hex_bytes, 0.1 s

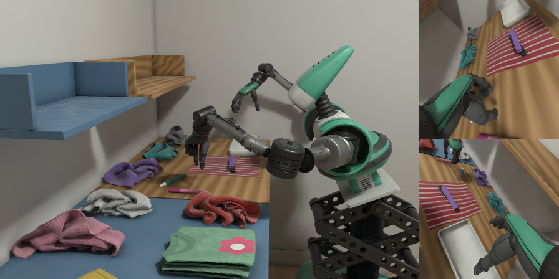R 179 307 1897, 1 100 -1, -93 0 -37, 96, tips 15 -12 123, 21 106 124, 4 106 125, -13 107 122, -28 104 102. L -35 428 1399, -4 100 -5, 25 -4 -97, 38, tips 15 -20 124, 24 -73 125, 6 -73 125, -10 -40 66, -21 -39 60. Base. Camera 511, 0 23 97, 100 0 0

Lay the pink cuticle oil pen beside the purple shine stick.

80080080080080080000080080080080080080080080080080080080080080080078C8A580D8198248C6980800800800800800800800800800800800800800800800800800800
